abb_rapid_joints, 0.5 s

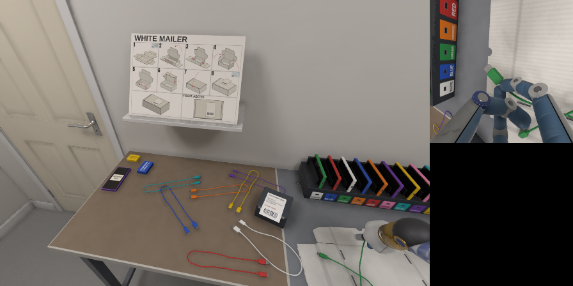R joints 105 59 85 128 87 -46 53, 435 -281 83, 47 -19 -87, -80 33 -50, 11, tips 0 28 101, 5 4 143, -7 1 143. Torso joints 530. Base. Camera 26 165 720, 79 13 -60, 17 -99 0
MoveAbsJ [105.5,58.9,84.6,128.2,87.0,-46.1,53.3], vmax, fine, tool0;
g_MoveTo 11.4;
Set_thumb [0.0,27.6,100.7];
Set_index [5.4,4.0,143.1];
Set_middle [-6.7,1.0,143.5];
Set_torso [530.2];
Set_base [0.0,0.0,0.0];

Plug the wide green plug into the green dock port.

MoveAbsJ [102.4,59.5,80.0,123.4,92.3,-41.7,41.0], vmax, fine, tool0;
g_MoveTo 8.9;
Set_thumb [0.0,28.3,100.3];
Set_index [-3.8,1.5,138.0];
Set_middle [5.2,0.2,136.6];
Set_base [0.2,0.0,0.0];
